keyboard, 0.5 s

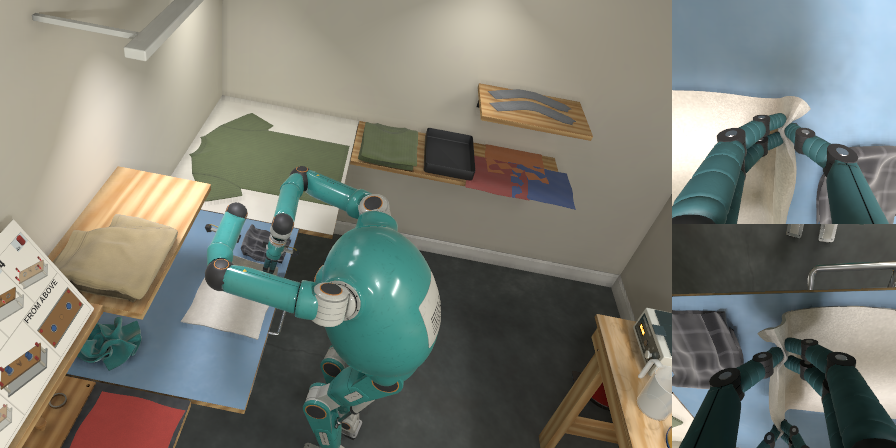R -46 1483 1480, -15 98 11, -13 9 -99, 0, tips 0 -9 145, 12 7 146, -12 7 147. L -223 1481 1519, -23 96 12, 16 -9 98, 0, tips 0 9 146, 12 -5 147, -12 -7 146. Base. Camera 2351, 8 64 76, 99 -13 0

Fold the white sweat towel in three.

R> a6 r2 s42 i7 l1 L> a7 r2 s42 i7 l1
